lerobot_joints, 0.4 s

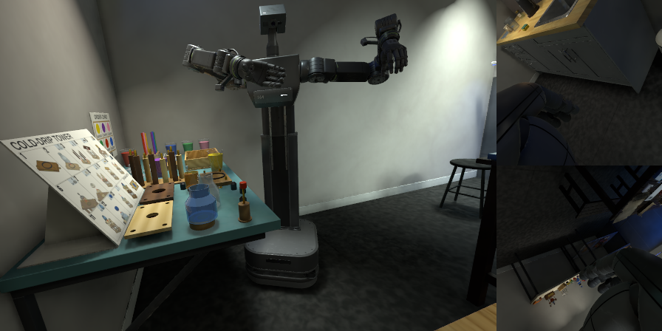R joints 103 19 -116 73 5 7 -8, 707 45 1117, 93 35 -6, -34 83 -44, 81, tips 13 -10 103, 18 89 104, 3 90 105, -11 90 102, -24 88 86. L joints -66 70 94 126 89 -81 16, 354 445 1129, 0 0 -100, -100 0 0, 81, tips 13 10 103, 18 -89 104, 3 -90 105, -11 -90 102, -24 -88 86. Torso joints 743. Base. Camera 1310 140 1032, -94 -23 -24, -22 97 -7
{"right_j1.pos": 102.8, "right_j2.pos": 19.1, "right_j3.pos": -116.0, "right_j4.pos": 72.9, "right_j5.pos": 4.8, "right_j6.pos": 6.7, "right_j7.pos": -7.7, "right_grip.pos": 100, "right_thumb_x.pos": 12.6, "right_thumb_y.pos": -10.4, "right_thumb_z.pos": 103.3, "right_index_x.pos": 17.7, "right_index_y.pos": 89.0, "right_index_z.pos": 104.3, "right_middle_x.pos": 3.3, "right_middle_y.pos": 89.7, "right_middle_z.pos": 105.3, "right_ring_x.pos": -10.5, "right_ring_y.pos": 90.0, "right_ring_z.pos": 102.2, "right_little_x.pos": -23.7, "right_little_y.pos": 87.9, "right_little_z.pos": 85.7, "left_j1.pos": -65.6, "left_j2.pos": 70.1, "left_j3.pos": 93.7, "left_j4.pos": 125.8, "left_j5.pos": 88.7, "left_j6.pos": -80.9, "left_j7.pos": 16.2, "left_grip.pos": 100, "left_thumb_x.pos": 12.6, "left_thumb_y.pos": 10.4, "left_thumb_z.pos": 103.3, "left_index_x.pos": 17.7, "left_index_y.pos": -89.1, "left_index_z.pos": 104.2, "left_middle_x.pos": 3.4, "left_middle_y.pos": -89.6, "left_middle_z.pos": 105.2, "left_ring_x.pos": -10.5, "left_ring_y.pos": -90.1, "left_ring_z.pos": 102.1, "left_little_x.pos": -23.7, "left_little_y.pos": -87.9, "left_little_z.pos": 85.7, "t1.pos": 743.0, "forward.pos": 0.0, "left.pos": 0.0, "turn_left.pos": 0.0}

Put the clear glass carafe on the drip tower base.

{"right_j1.pos": 92.9, "right_j2.pos": 23.3, "right_j3.pos": -116.5, "right_j4.pos": 67.8, "right_j5.pos": 47.4, "right_j6.pos": -22.2, "right_j7.pos": 33.0, "right_grip.pos": 100, "right_thumb_x.pos": 12.5, "right_thumb_y.pos": -10.3, "right_thumb_z.pos": 103.3, "right_index_x.pos": 17.8, "right_index_y.pos": 89.0, "right_index_z.pos": 104.3, "right_middle_x.pos": 3.3, "right_middle_y.pos": 89.6, "right_middle_z.pos": 105.3, "right_ring_x.pos": -10.6, "right_ring_y.pos": 89.9, "right_ring_z.pos": 102.2, "right_little_x.pos": -23.7, "right_little_y.pos": 87.8, "right_little_z.pos": 85.8, "left_j1.pos": -65.6, "left_j2.pos": 70.1, "left_j3.pos": 93.8, "left_j4.pos": 125.7, "left_j5.pos": 88.8, "left_j6.pos": -81.0, "left_j7.pos": 16.1, "left_grip.pos": 100, "left_thumb_x.pos": 12.6, "left_thumb_y.pos": 10.4, "left_thumb_z.pos": 103.3, "left_index_x.pos": 17.7, "left_index_y.pos": -89.1, "left_index_z.pos": 104.2, "left_middle_x.pos": 3.4, "left_middle_y.pos": -89.6, "left_middle_z.pos": 105.2, "left_ring_x.pos": -10.5, "left_ring_y.pos": -90.1, "left_ring_z.pos": 102.1, "left_little_x.pos": -23.7, "left_little_y.pos": -87.9, "left_little_z.pos": 85.7, "t1.pos": 742.4, "forward.pos": 0.0, "left.pos": 0.0, "turn_left.pos": 0.0}
